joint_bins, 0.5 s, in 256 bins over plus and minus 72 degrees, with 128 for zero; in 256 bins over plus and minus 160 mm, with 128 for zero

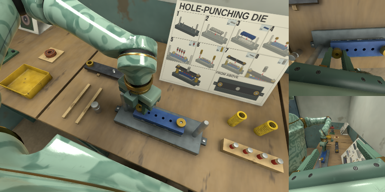R joints 52 40 6 97 -92 116 -94, 453 -259 1231, 2 100 -9, 95 1 30, 110. L joints 108 35 -110 133 -120 89 56, 335 121 935, 0 0 -100, -26 -96 0, 27. Torso joints 308. Base. Camera 143 27 1331, 51 21 -84, 38 -92 0

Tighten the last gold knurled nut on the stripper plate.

128 128 128 128 128 128 128 255 140 123 115 127 138 113 29 45 128 128 128 128
